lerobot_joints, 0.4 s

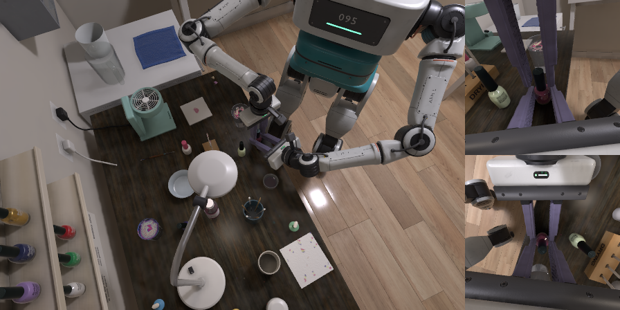R joints 68 38 -79 114 -107 94 12, 393 -136 64, 0 0 -100, 87 -48 0, 27. L joints 56 16 -85 72 -58 50 -83, 391 -139 17, -30 -81 -50, -94 34 0, 31. Torso joints 325. Base. Camera 858 41 994, -34 -21 -91, -46 89 -4
{"right_j1.pos": 67.6, "right_j2.pos": 38.1, "right_j3.pos": -78.7, "right_j4.pos": 114.0, "right_j5.pos": -107.4, "right_j6.pos": 94.5, "right_j7.pos": 12.4, "right_grip.pos": 21, "left_j1.pos": 55.7, "left_j2.pos": 16.0, "left_j3.pos": -84.9, "left_j4.pos": 72.2, "left_j5.pos": -57.8, "left_j6.pos": 49.8, "left_j7.pos": -83.2, "left_grip.pos": 24, "t1.pos": 324.7, "forward.pos": 0.0, "left.pos": 0.0, "turn_left.pos": 0.0}

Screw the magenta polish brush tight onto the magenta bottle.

{"right_j1.pos": 68.1, "right_j2.pos": 38.1, "right_j3.pos": -79.2, "right_j4.pos": 114.0, "right_j5.pos": -107.1, "right_j6.pos": 94.1, "right_j7.pos": 5.6, "right_grip.pos": 21, "left_j1.pos": 55.7, "left_j2.pos": 16.0, "left_j3.pos": -84.9, "left_j4.pos": 72.2, "left_j5.pos": -57.8, "left_j6.pos": 49.8, "left_j7.pos": -83.2, "left_grip.pos": 17, "t1.pos": 324.7, "forward.pos": 0.1, "left.pos": 0.1, "turn_left.pos": 0.0}
